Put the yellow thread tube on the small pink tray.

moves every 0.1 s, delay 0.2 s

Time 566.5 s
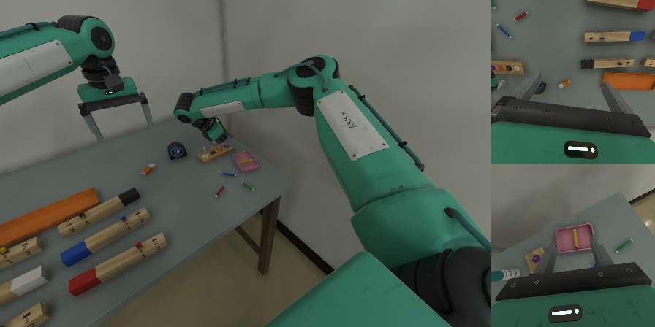C541 R492610408562574523535500406060e537539357 L421572365500600500414500449110e392531278

R499499498
hold
hold
hold
hold
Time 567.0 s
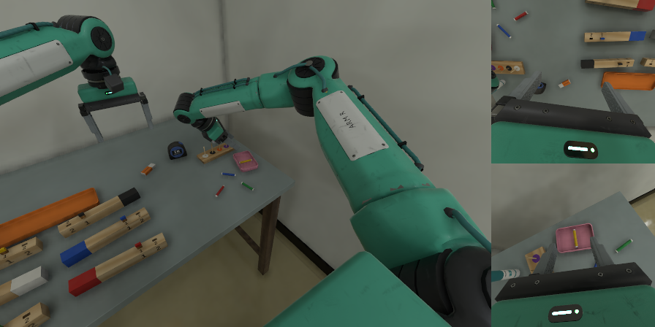C541 R491610408563574523535500406060e537539357 L421572365500600500414500449110e392531278

hold
hold
hold
hold
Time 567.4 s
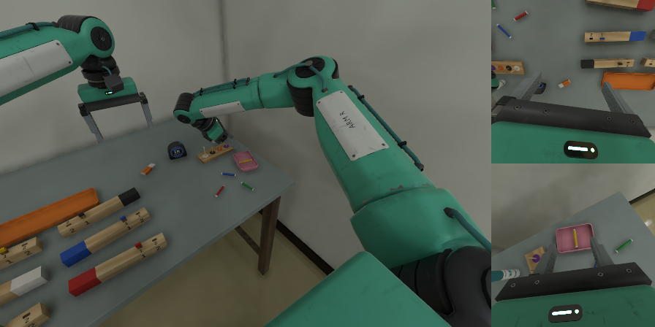C541 R491610408563574523535500406060e537539357 L421572365500600500414500449110e392531278

hold
hold
hold
hold
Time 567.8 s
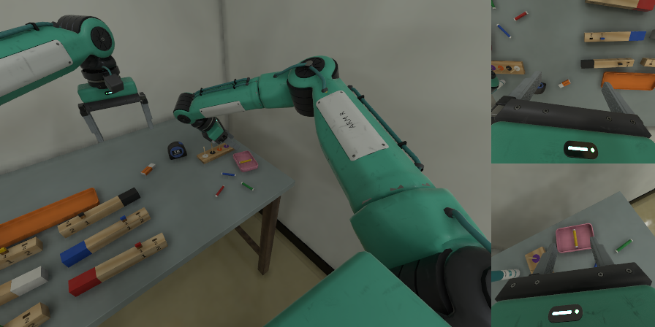C541 R491610408563574523535500406060e537539357 L421572365500600500414500449110e392531278

done
